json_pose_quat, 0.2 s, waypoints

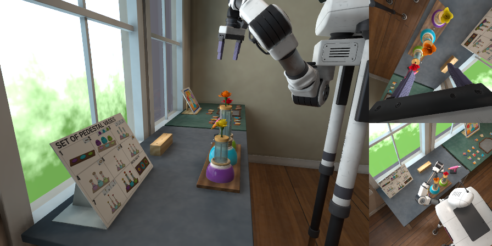R 572 -35 1291, 16 -8 -98, 52 85 1, 82. Base. Camera 314 949 1255, 42 -87 -26, -90 -43 0
{"arm": {"position": [0.572, -0.035, 1.291], "rotation": [0.088, 0.272, 0.958, -0.019], "gripper": 0.082}, "base": [0.000, 0.000, 0.000]}

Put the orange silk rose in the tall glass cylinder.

{"done": true}
